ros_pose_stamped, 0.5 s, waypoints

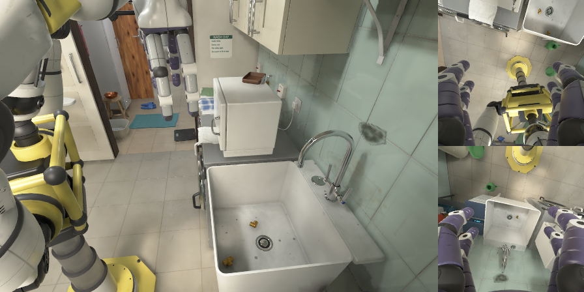R 494 -297 854, 0 0 -100, 17 99 0, 187, tips 29 -107 235, 29 106 235, -29 106 235, -29 -106 235. L 563 93 882, 0 0 -100, -16 -99 0, 202, tips 29 117 235, 29 -117 235, -29 -117 234, -29 117 235. Camera 334 -835 1059, 40 72 -57, 87 -49 0
right_pose: {position: {x: 0.4936, y: -0.2966, z: 0.8540}, orientation: {x: 0.084, y: 0.996, z: -0.001, w: 0.002}}
right_gripper: {position: 0.1870}
right_thumb: {thumb_x: 0.0295, thumb_y: -0.1065, thumb_z: 0.2350}
right_index: {index_x: 0.0295, index_y: 0.1061, index_z: 0.2352}
right_middle: {middle_x: -0.0295, middle_y: 0.1062, middle_z: 0.2352}
right_ring: {ring_x: -0.0295, ring_y: -0.1061, ring_z: 0.2352}
left_pose: {position: {x: 0.5627, y: 0.0931, z: 0.8820}, orientation: {x: 0.997, y: -0.081, z: 0.001, w: 0.000}}
left_gripper: {position: 0.2017}
left_thumb: {thumb_x: 0.0295, thumb_y: 0.1168, thumb_z: 0.2345}
left_index: {index_x: 0.0295, index_y: -0.1168, index_z: 0.2345}
left_middle: {middle_x: -0.0295, middle_y: -0.1169, middle_z: 0.2345}
left_ring: {ring_x: -0.0295, ring_y: 0.1168, ring_z: 0.2345}

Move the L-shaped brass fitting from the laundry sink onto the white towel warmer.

right_pose: {position: {x: 0.5474, y: -0.2887, z: 0.7574}, orientation: {x: 0.128, y: 0.992, z: 0.010, w: -0.016}}
right_gripper: {position: 0.1565}
right_thumb: {thumb_x: 0.0295, thumb_y: -0.0936, thumb_z: 0.2345}
right_index: {index_x: 0.0295, index_y: 0.0846, index_z: 0.2347}
right_middle: {middle_x: -0.0295, middle_y: 0.0847, middle_z: 0.2347}
right_ring: {ring_x: -0.0295, ring_y: -0.0846, ring_z: 0.2347}
